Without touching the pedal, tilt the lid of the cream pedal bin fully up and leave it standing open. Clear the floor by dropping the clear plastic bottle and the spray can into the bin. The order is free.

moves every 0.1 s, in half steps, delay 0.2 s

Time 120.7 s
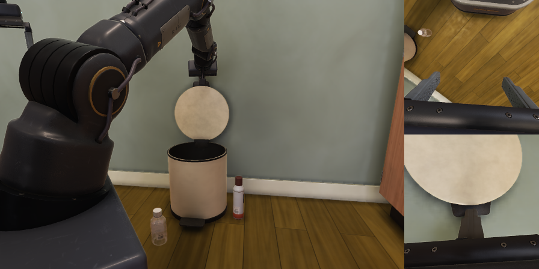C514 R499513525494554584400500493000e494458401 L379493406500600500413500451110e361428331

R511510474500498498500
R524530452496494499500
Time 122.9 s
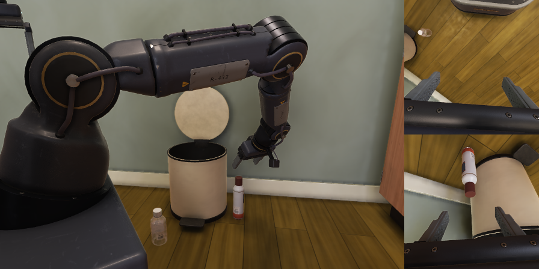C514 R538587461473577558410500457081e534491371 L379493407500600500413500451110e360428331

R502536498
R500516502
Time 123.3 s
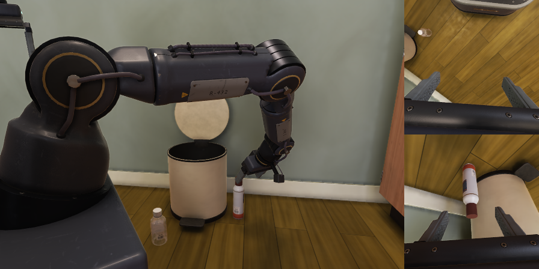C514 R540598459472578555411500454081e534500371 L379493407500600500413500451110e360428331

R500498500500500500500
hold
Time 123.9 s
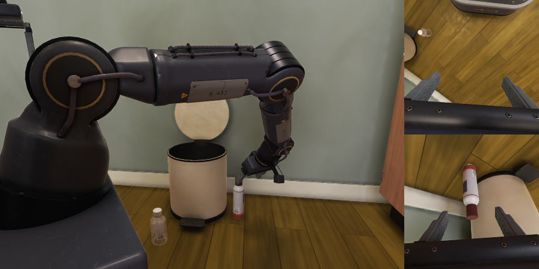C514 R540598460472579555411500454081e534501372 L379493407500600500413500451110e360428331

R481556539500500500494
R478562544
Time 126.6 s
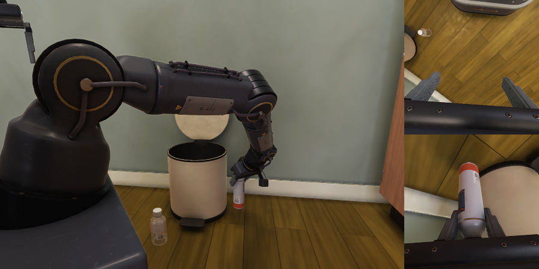C514 R533607475472579555411500454041e526514386 L379493407500600500413500451110e360428331

hold
hold
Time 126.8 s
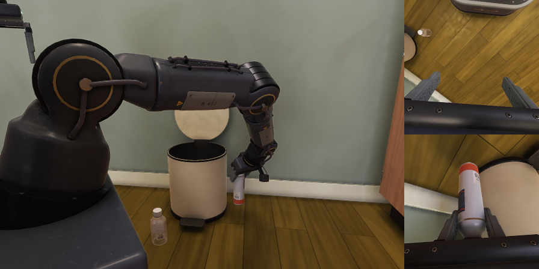C514 R533604475472579555411500454041e527510385 L379493407500600500413500451110e360428331

R500496500
hold
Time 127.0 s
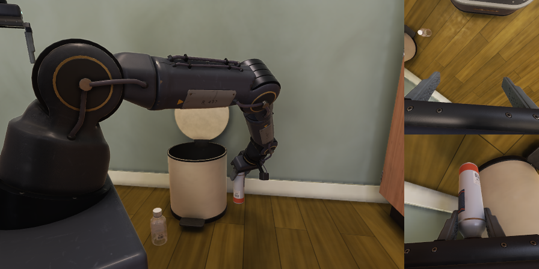C514 R533603475471579555411500454041e527508385 L379493407500600500413500451110e360428331

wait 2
R500482498
R500464498500500498500
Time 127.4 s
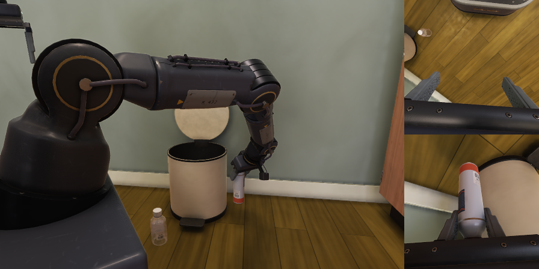C514 R533603475471579555411500454041e527508385 L379493407500600500413500451110e360428331

R502438498498500498500
R502418498496498499500
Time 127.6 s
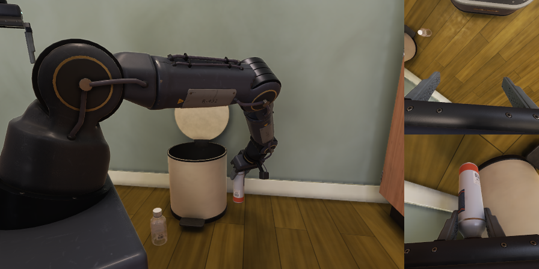C514 R533601475472579555411500454041e528507385 L379493407500600500413500451110e360428331

R504398499495498497500
R502390500494498497500
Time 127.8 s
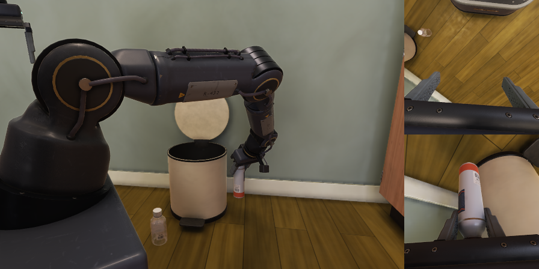C514 R533594474472580554411500454041e528502384 L379493407500600500413500451110e360428331

R498384500494498497500
R494384501493498495500
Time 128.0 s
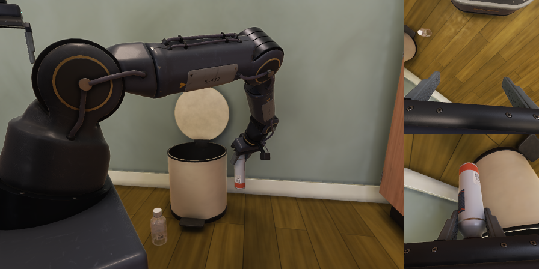C514 R533583474473581552411500453041e528493384 L379493407500600500413500451110e360428331

R488382504493498495500
R481386509494498497500
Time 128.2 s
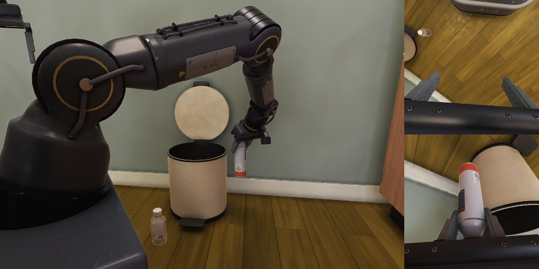C514 R533572474473583550412500453041e526483384 L379493407500600500413500451110e360428331

R468392517494498497500
R451404525491498495500
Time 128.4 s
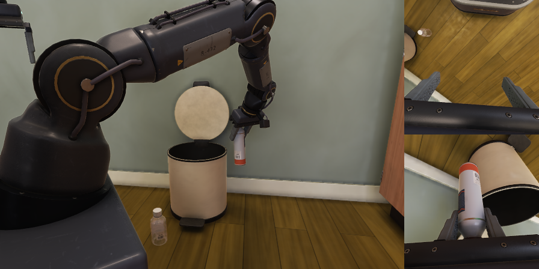C514 R531560475475585547412500452041e523474383 L379493407500600500413500451110e360428331

R428434536491498495500
R415468542493498495500
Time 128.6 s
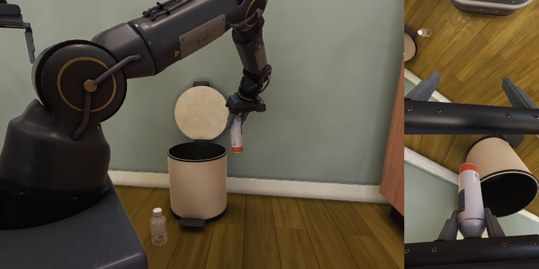C514 R528549477476586544412500452041e519466384 L379493407500600500413500451110e361428331

R409512543493498495500
R417546540493498495500
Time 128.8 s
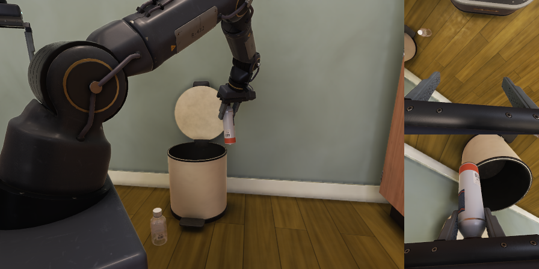C514 R519543481477588541413500451041e514461387 L379493407500600500413500451110e361428331

R430576532494498497500
R443592526494498497500
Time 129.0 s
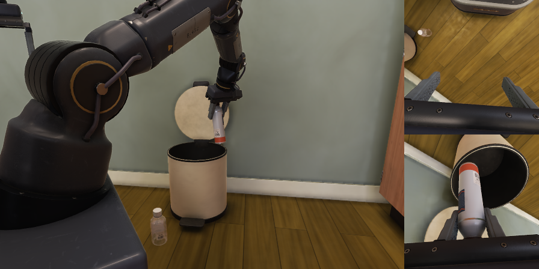C514 R510546486478590539413500451041e509461392 L379493407500600500413500451110e361428331

R460600518493498495500
R467608513493498495500
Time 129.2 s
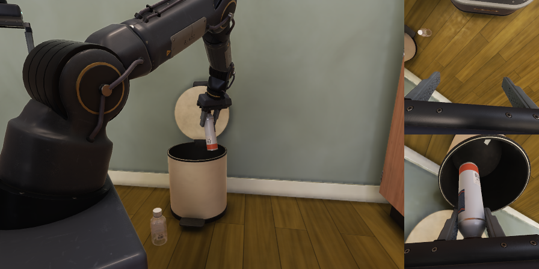C514 R503555489479591536413500450041e506465398 L379493407500600500413500451110e361428331

R479606507494500497500
R484600504495500497500
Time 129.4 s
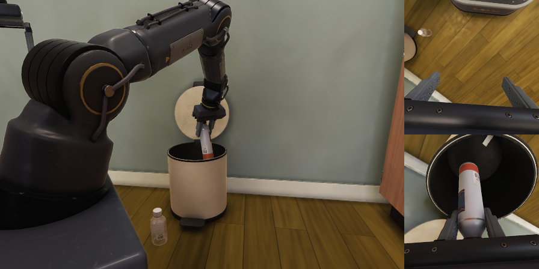C514 R499566492480592534414500449041e504471403 L379493407500600500413500451110e361428331

R492580501497498496500
R496562499497498496500
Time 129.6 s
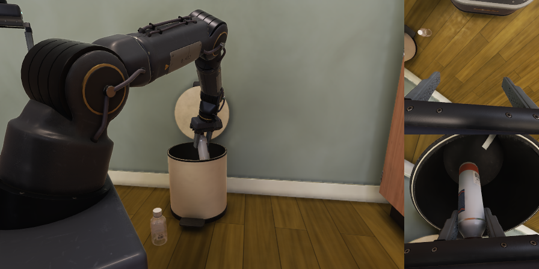C514 R497578492481593531414499449041e502479407 L379493407500600500413500451110e360428331

R500536500498500498500
R500520500498500500531
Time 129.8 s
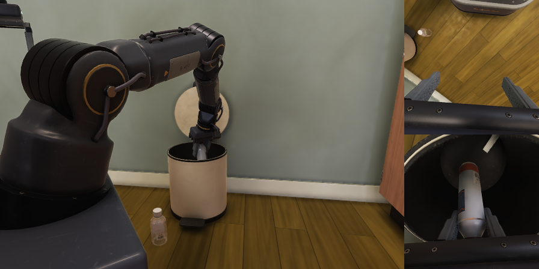C514 R497586492482594530414500448041e501486410 L379493407500600500413500451110e360428331

R500506498
hold
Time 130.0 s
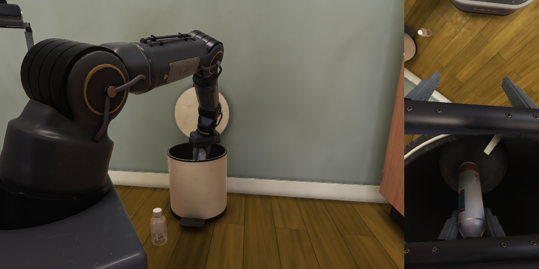C514 R497590493482594529414500448041e500490411 L379493407500600500413500451110e360428331

hold
hold
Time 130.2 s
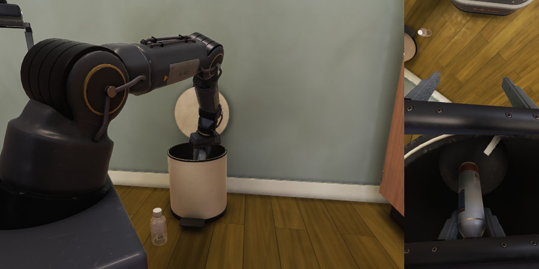C514 R496591493482594529414500448041e500491411 L379493407500600500413500451110e360428331

hold
hold
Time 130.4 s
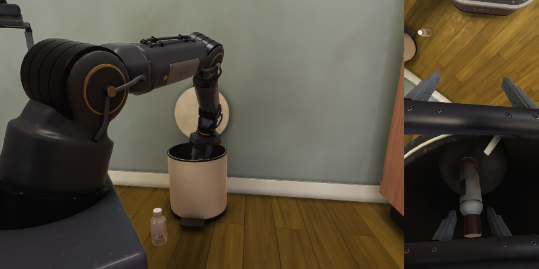C514 R497590493482594529414500448061e500491411 L379493407500600500413500451110e360428331

R500498500
hold
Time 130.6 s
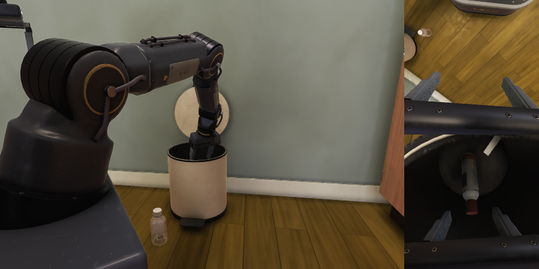C514 R496591493482594529414500448072e500491411 L379493407500600500413500451110e361428331

hold
hold
